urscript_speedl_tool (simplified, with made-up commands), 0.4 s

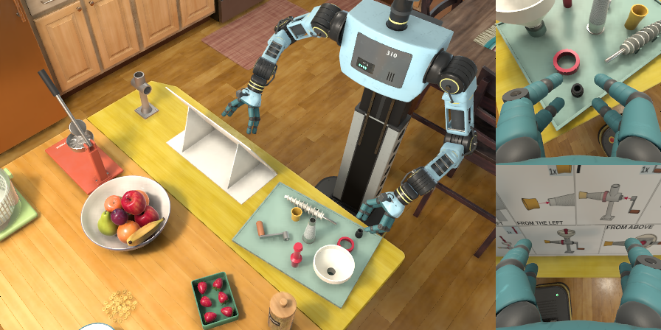R -20 1241 1225, -40 81 -42, -72 1 70, 112, tips 19 -66 131, 19 66 131, -19 66 131, -19 -66 131. L 402 1286 810, -66 71 -24, -33 0 94, 38, tips 19 27 131, 19 -27 131, -19 -27 131, -19 27 131. Base. Camera 1360, 1 77 63, 100 -1 0

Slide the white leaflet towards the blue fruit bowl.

right: speedl(in_tool([-0.049, -0.005, 0.108, -0.01, -0.02, -0.01]), a=5)
right: rq_move(0)
right: set_thumb([0.000, 0.000, 0.000])
right: set_index([0.000, 0.000, 0.000])
right: set_middle([0.000, 0.000, 0.000])
right: set_ring([0.000, 0.000, 0.000])
left: speedl(in_tool([0.000, 0.000, 0.000, 0.00, 0.00, 0.00]), a=5)
left: rq_move(167)
left: set_thumb([0.000, 0.000, 0.000])
left: set_index([0.000, 0.000, 0.000])
left: set_middle([0.000, 0.000, 0.000])
left: set_ring([0.000, 0.000, 0.000])
set_base([0.000, 0.000, 0.000])
